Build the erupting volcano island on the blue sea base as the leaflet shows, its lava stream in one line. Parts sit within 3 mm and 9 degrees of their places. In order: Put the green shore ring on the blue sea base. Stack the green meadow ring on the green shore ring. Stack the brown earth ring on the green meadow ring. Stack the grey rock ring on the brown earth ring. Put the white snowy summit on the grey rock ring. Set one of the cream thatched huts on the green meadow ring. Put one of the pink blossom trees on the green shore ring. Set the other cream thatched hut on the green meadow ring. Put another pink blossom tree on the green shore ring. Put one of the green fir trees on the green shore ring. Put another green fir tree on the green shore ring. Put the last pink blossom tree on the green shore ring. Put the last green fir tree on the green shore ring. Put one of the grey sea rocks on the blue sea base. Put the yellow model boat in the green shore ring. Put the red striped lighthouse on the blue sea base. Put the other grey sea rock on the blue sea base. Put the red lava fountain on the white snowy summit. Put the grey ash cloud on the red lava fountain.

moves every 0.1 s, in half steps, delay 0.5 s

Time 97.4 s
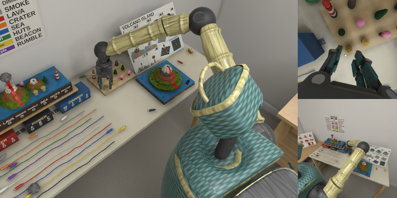C549 R456780521499600500600501507038e562667508

R500504500
hold
R500500500500500500480
hold
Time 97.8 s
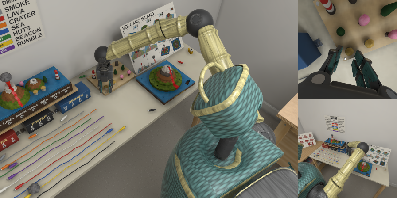C549 R456787521499600501600501507038e560670509

hold
hold
R500498498
R500484498
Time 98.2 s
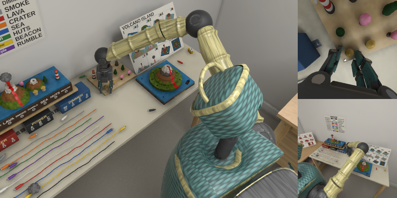C549 R456788521499600501600501507038e560671509

R504468499500500500496
R518456500
R537452501
R567460502
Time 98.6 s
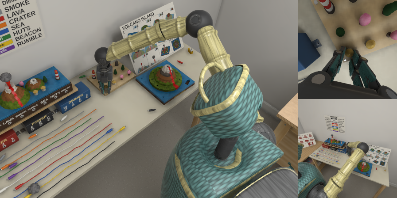C549 R456788521499600501600501507022e560671509

R594470503
R607480502498502500500
R611486501
R611490503
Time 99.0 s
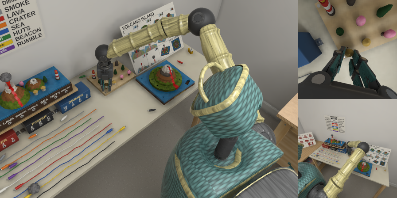C549 R458782521499600501600501507022e563667509

R611492503
R609492500499502498500
R611492501
R611490503500502498500
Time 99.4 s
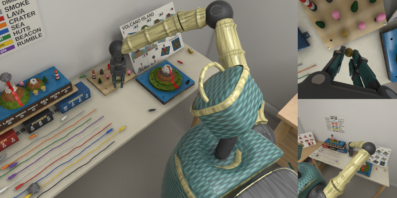C549 R476775521498600501600502506022e581659510

R609490502
R609494502499502498500
R606498504
R590504502
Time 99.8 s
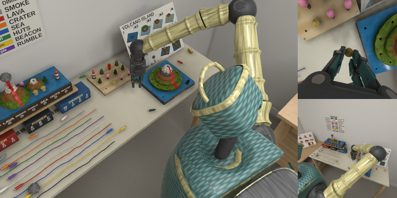C549 R504773521498600501600502505022e609652510

R565512502
R535522500
R512526501
R500516500
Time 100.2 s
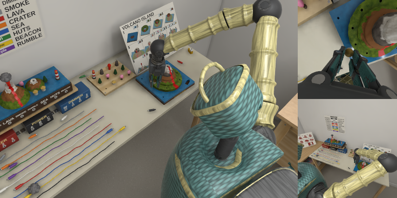C549 R528772521498600501600502504022e633651507

hold
R500500498
hold
hold
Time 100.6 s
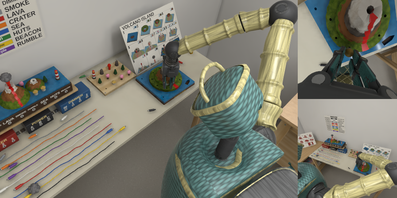C549 R540774521499600500600501504022e641653506

hold
hold
R498500500
hold
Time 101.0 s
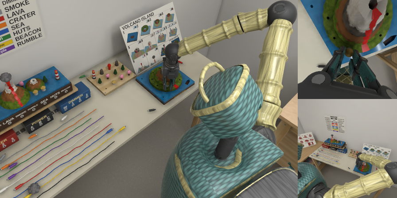C549 R540776521499600500600501504022e640654507

hold
hold
R498504500
R498510500
R500512500
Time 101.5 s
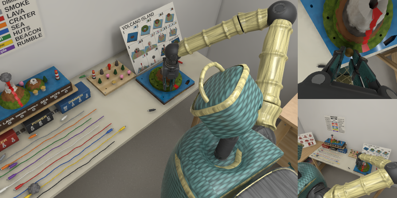C549 R540777521499600500600501504022e640654507

R500510500502500500500
R500510500
R498508500
R498506500
hold
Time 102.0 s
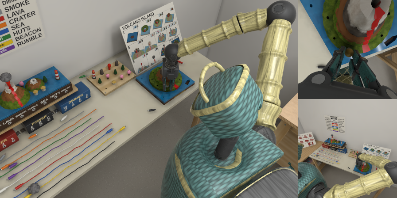C549 R540778521499600500600501504022e639654507

hold
hold
R500504500
R500508500
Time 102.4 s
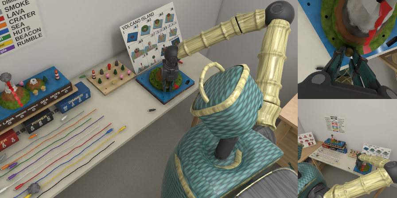C549 R540780521499600501600501504022e638655508

R500508500
R500504500500500500512
hold
R499500498
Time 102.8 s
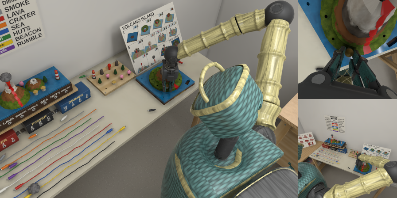C549 R540780521499600501600501504022e638655508

hold
R498496500
R498480501
R493460502
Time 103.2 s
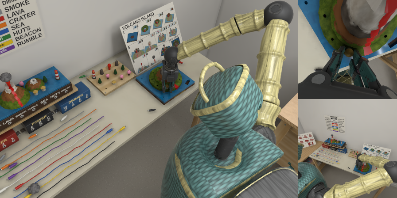C549 R540782521499600501600501504032e637655508

R479440509500504500500
R460432519500510500500
R441448529502520499500
R430472534504530499500
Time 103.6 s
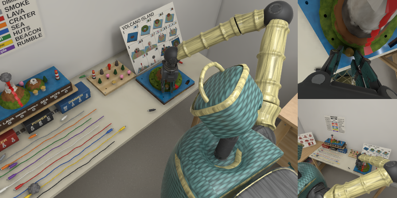C549 R539781521499600501600501504034e637655508

R425492535504534499500
R425506537504534499503
R427514537504536499500
R427516536504536499500
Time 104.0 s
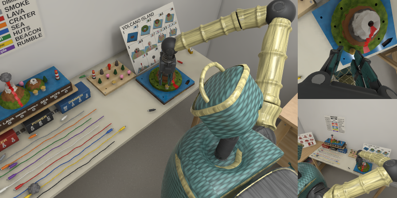C549 R532767525499600502600501495034e634649505

R429516536506534500500
R430518534506534500500
R429518536504534499500
R427520536504534499500
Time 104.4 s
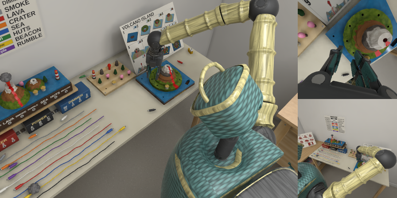C549 R517767533501600504596500473037e619648506

R427522536504534499500
R430522534504530499500
R443524529504520499500
R462526519504510501500
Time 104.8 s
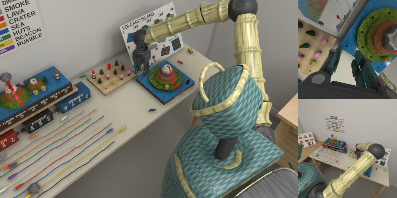C549 R502771541504600506585500448037e599649508

R481528510
R495526503
R500518498
hold
